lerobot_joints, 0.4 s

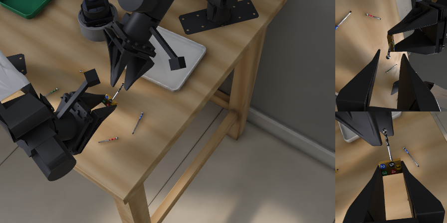R joints 22 21 106 61 42 84, 298 -34 896, -37 65 -67, 89 45 -5, 30. L joints 56 -19 138 15 82 -114, 280 5 926, 28 -66 -69, 0 -72 69, 32. Camera 826 -34 1676, -51 12 -85, 28 96 -3
{"right_j1.pos": 22.4, "right_j2.pos": 21.3, "right_j3.pos": 105.9, "right_j4.pos": 60.5, "right_j5.pos": 42.4, "right_j6.pos": 83.7, "right_grip.pos": 40, "left_j1.pos": 55.8, "left_j2.pos": -18.7, "left_j3.pos": 138.1, "left_j4.pos": 15.1, "left_j5.pos": 81.9, "left_j6.pos": -114.1, "left_grip.pos": 42}

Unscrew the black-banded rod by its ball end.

{"right_j1.pos": 22.3, "right_j2.pos": 21.3, "right_j3.pos": 105.9, "right_j4.pos": 60.6, "right_j5.pos": 42.4, "right_j6.pos": 83.7, "right_grip.pos": 26, "left_j1.pos": 55.4, "left_j2.pos": -18.7, "left_j3.pos": 138.3, "left_j4.pos": 15.1, "left_j5.pos": 81.7, "left_j6.pos": -115.2, "left_grip.pos": 0}
